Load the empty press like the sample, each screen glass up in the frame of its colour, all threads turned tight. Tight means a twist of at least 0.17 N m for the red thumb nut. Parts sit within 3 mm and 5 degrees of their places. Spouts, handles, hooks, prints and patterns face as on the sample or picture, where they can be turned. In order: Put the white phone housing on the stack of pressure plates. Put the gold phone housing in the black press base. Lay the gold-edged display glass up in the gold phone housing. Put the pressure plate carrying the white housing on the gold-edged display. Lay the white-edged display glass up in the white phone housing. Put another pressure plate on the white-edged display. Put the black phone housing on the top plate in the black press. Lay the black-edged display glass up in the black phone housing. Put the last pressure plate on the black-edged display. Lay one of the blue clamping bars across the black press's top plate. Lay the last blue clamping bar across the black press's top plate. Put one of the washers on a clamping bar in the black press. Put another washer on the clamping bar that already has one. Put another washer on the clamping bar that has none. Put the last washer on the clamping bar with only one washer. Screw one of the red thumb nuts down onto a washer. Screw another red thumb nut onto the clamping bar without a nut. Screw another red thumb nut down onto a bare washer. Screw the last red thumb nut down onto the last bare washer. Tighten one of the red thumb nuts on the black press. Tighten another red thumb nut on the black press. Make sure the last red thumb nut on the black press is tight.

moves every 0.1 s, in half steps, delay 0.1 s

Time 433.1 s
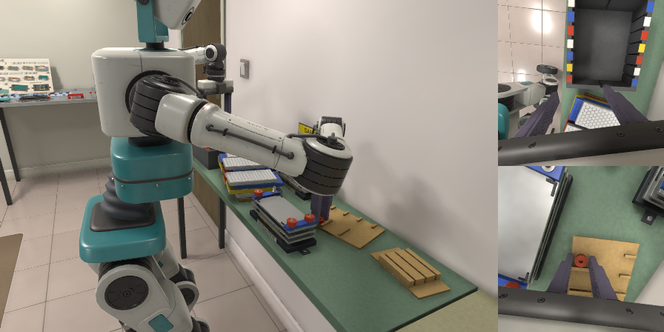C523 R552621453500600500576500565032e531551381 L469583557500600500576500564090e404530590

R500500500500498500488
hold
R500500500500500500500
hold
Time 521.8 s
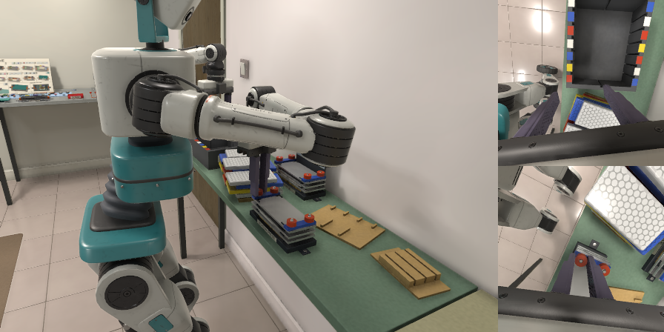C523 R508605463500600500564500576024e535542393 L469583557500600500576500564090e404530590

R498500501500384500500
R498500501500384500500
R498500501500382500500
R498500501500382500500
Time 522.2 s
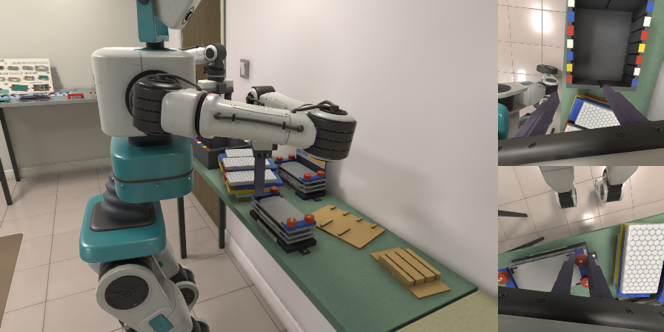C523 R508605463500600500483500598024e535540393 L469583557500600500576500564090e404530590

R498500501500382500500
R498500501500382500500
R498500501500382500500
R500500500500386500510
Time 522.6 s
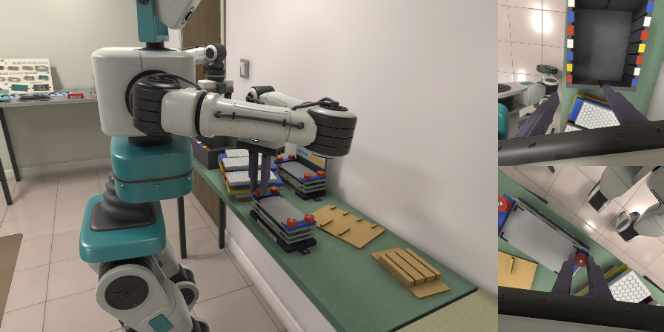C523 R508605463500600500413500549024e535539393 L469583557500600500576500564090e404530590

R500500500500400500506
R500500500500420500500
hold
R500500500500500500500
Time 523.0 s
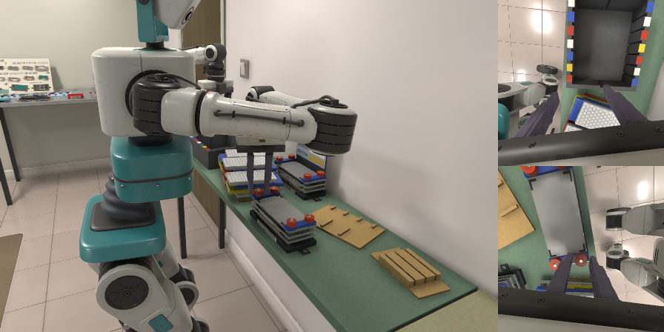C523 R508605463500600500401500484030e535537393 L469583557500600500576500564090e404530590

R500500500500536500500
R500500500500562500500e500500500
R500500500500584500500
R500500500500600500500
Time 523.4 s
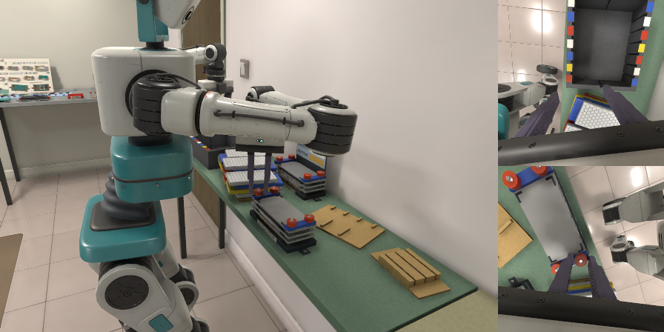C523 R508605463500600500401500517030e535538393 L469583557500600500576500564090e404530590

R500500500500606500500
R500500500500608500500
R500500500500608500500e501500497
R500500500500608500500
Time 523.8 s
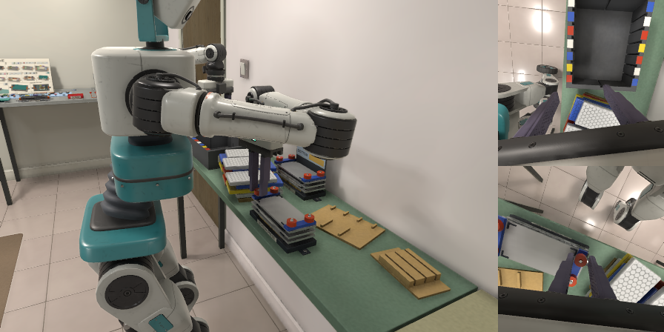C523 R508605463500600500443500582030e535539393 L469583557500600500576500564090e404529590

R500500500500606500500
R500500500500606500500
R500500500500608500500
R500500500500608500500
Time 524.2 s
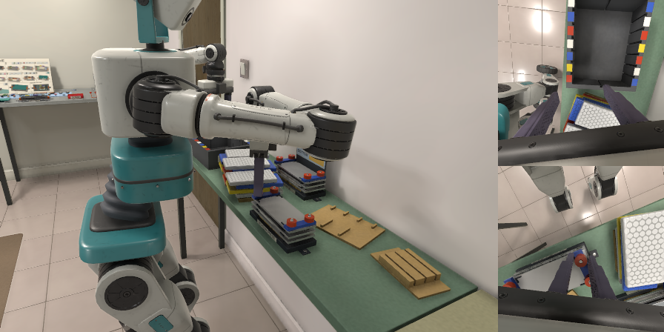C523 R508605463500600500519500598030e535540393 L469583557500600500576500565090e404530590

R500500500500608500500
R500500500500608500500
R500500500500608500500
R500500500500608500500
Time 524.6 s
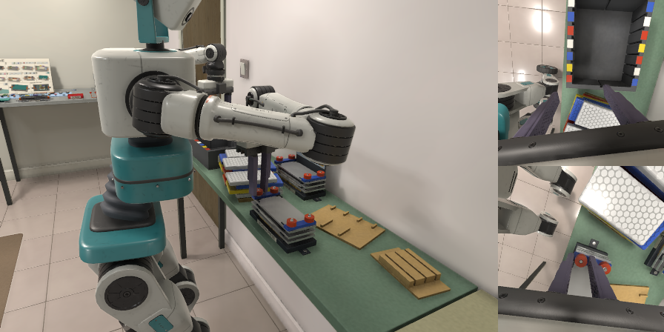C523 R508605463500600500584500554030e535542393 L469583557500600500576500564090e404530590

R500500500500606500500
R500500500500606500500
R500500500500608500500
R500500500500606500500e499502498
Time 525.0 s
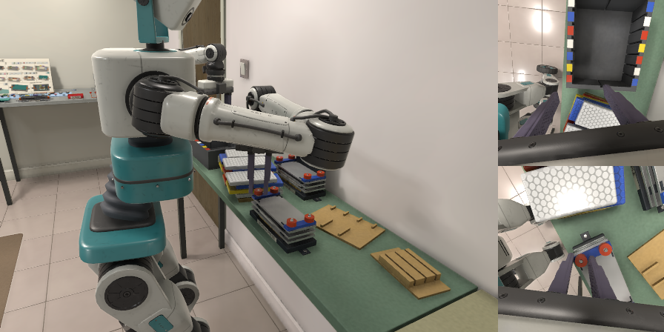C523 R508605463500600500597500476030e535544393 L469583557500600500576500564090e404530590

R500500500499592498500
R500500500499574498490
R500500500500546500500
R500500500500522500500
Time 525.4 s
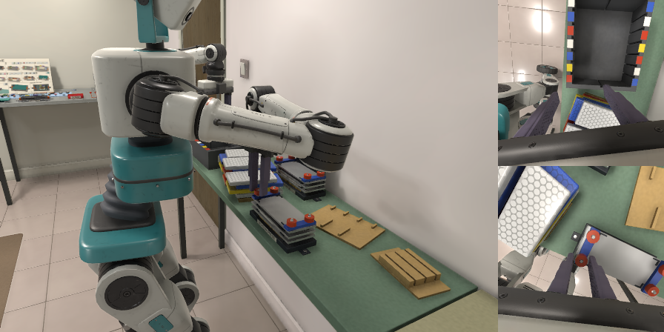C523 R508605463500600500565500424030e535545393 L469583557500600500576500564090e404530590

hold
hold
R500500500500500500494
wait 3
R500500500500468500500
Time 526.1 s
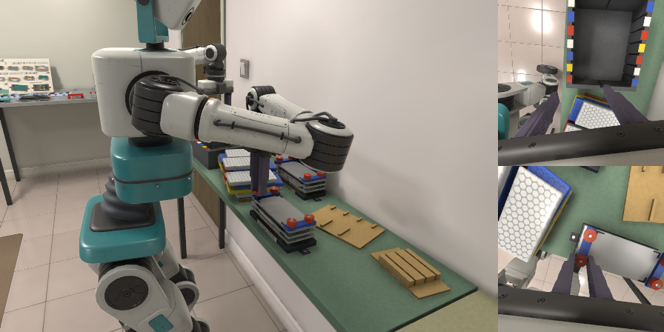C523 R508605463500600500560500420023e535545393 L469583557500600500576500564090e404530590

R500500500500436500500
R500500500500412500500
R500500500500398500500
R500500500501392502500
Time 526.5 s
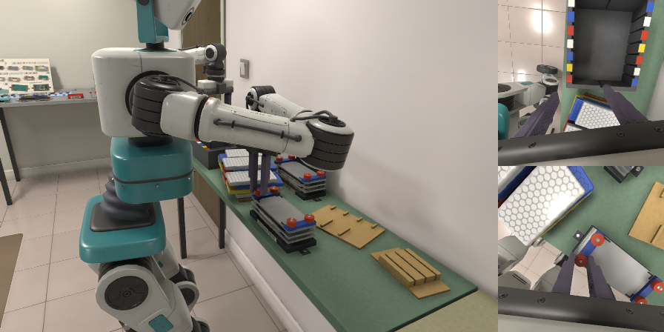C523 R508605463500600500587500451023e535544393 L469583557500600500576500564090e404530590

R500500500501390502500
R500500500500390500500
R500500500500390500500
R500500500501390502500
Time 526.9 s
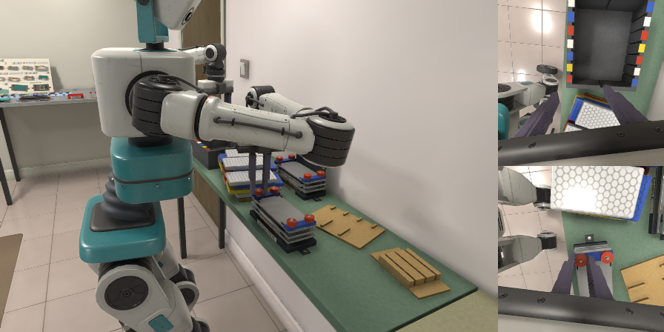C523 R508604463500600500595500530023e535543393 L469583557500600500576500564090e404530590

R500500500500390500500
R500500500500390500500
R500500500500388500500
R500498500500388500500
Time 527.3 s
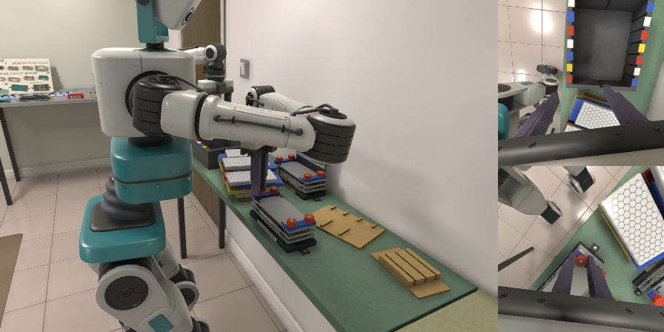C523 R508604463500600500543500590023e535541393 L469583557500600500576500564090e404530590

R500498500500390500500e501486502
R500500500500390500500
R500500500500390500500
R500500500500390500500
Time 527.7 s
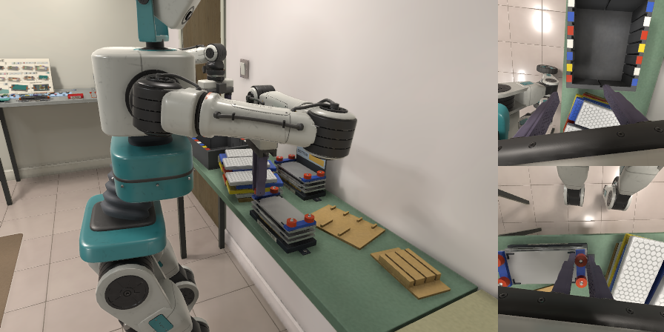C523 R508604463500600500462500592023e535539392 L469583557500600500576500564090e404530590

R500500500500390500500
R500500500500390500500
R500498500500392500500
R501498502500406500500
